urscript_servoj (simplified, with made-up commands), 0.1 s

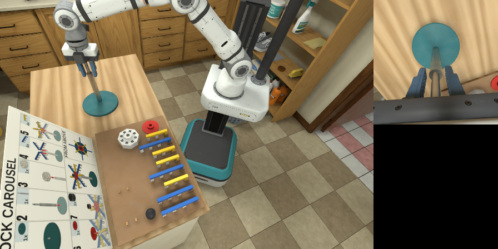R joints 61 39 67 0 74 -83, 372 -567 1062, 0 0 -100, -37 93 0, 32. Torso joints 494. Base. Camera 892 -51 1605, -60 -10 -80, -28 96 9
servoj([1.0699, 0.6808, 1.1719, 0.0035, 1.2867, -1.4498])
rq_move(180)
set_torso([0.494])
set_base([0.000, 0.000, 0.0000])

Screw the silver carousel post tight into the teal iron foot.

servoj([1.0698, 0.6811, 1.1711, 0.0041, 1.2888, -1.9821])
